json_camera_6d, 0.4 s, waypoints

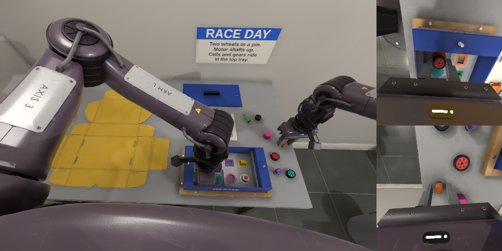R 385 68 688, 1 54 84, -100 6 -3, 31. L 54 171 599, 1 54 84, 3 -84 54, 29. Base. Head 7 57. Camera 640, 0 -54 -84
{"right": {"position": [0.385, 0.068, 0.688], "rotation": [0.065, 0.837, -0.544, -0.998, 0.058, -0.029], "gripper": 0.031}, "left": {"position": [0.054, 0.171, 0.599], "rotation": [-0.999, -0.024, 0.022, 0.032, -0.842, 0.538], "gripper": 0.029}, "base": [0.000, 0.000, 0.000], "head": [0.121, 0.994]}

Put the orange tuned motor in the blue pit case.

{"right": {"position": [0.385, 0.068, 0.688], "rotation": [0.065, 0.837, -0.544, -0.998, 0.058, -0.030], "gripper": 0.000}, "left": {"position": [0.054, 0.180, 0.612], "rotation": [-0.999, -0.024, 0.022, 0.032, -0.842, 0.538], "gripper": 0.000}, "base": [0.000, 0.000, 0.000], "head": [0.120, 0.994]}
